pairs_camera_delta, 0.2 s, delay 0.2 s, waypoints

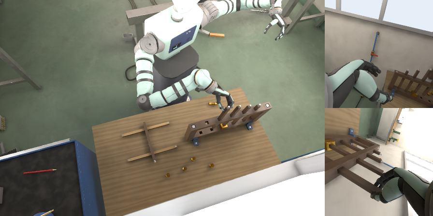R 308 5 972, 22 98 2, 97 -22 13, 11, tips 11 27 105, 18 51 103, 4 51 103. L 612 -411 1121, -54 82 16, -79 -57 25, 56, tips 13 -5 104, 18 -74 106, 4 -74 105. Base. Camera 1224, 1 -42 -91

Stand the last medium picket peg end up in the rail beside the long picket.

R: position x=+0 y=+12 z=+27 rotation rx=-0.1 ry=-0.1 rz=+0.3 grip=-11 thumb thumb_x=+1 thumb_y=+11 thumb_z=-3 index index_x=+0 index_y=-4 index_z=-1 middle middle_x=+0 middle_y=-4 middle_z=-2 | L: position x=+0 y=+0 z=+0 rotation rx=+0.3 ry=+0.6 rz=-0.1 grip=-1 thumb thumb_x=+0 thumb_y=+0 thumb_z=+0 index index_x=+0 index_y=+0 index_z=+0 middle middle_x=+0 middle_y=+0 middle_z=+0 | base forward=-1 left=+0 turn_left=+0.0
